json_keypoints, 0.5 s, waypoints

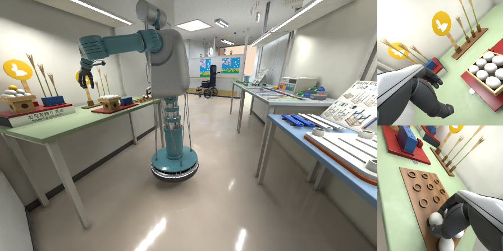R 303 -453 777, 0 0 -100, 98 17 0, 18, tips 15 24 124, 16 70 125, 6 43 72. L 536 187 953, 0 -1 -100, -94 35 0, 56, tips 15 -11 124, 21 -82 125, 4 -82 125. Base. Camera -155 1148 1036, 1 -93 -37, -100 -1 -1
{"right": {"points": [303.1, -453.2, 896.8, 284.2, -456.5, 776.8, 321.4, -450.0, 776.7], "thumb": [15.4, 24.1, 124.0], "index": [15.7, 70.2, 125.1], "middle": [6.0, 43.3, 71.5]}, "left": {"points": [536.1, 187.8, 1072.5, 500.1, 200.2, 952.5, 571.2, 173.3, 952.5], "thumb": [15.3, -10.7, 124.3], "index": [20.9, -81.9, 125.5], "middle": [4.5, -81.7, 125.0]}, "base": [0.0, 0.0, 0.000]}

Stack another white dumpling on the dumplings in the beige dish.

{"right": {"points": [319.4, -410.2, 938.5, 308.5, -412.6, 818.5, 330.0, -407.8, 818.5], "thumb": [16.3, 34.9, 122.1], "index": [16.7, 60.2, 123.3], "middle": [6.0, 43.4, 66.6]}, "left": {"points": [535.9, 187.9, 1072.3, 499.7, 200.3, 952.3, 571.3, 173.3, 952.3], "thumb": [15.4, -10.2, 124.2], "index": [20.9, -81.7, 125.5], "middle": [4.5, -81.6, 124.9]}, "base": [0.0, 0.2, 0.000]}
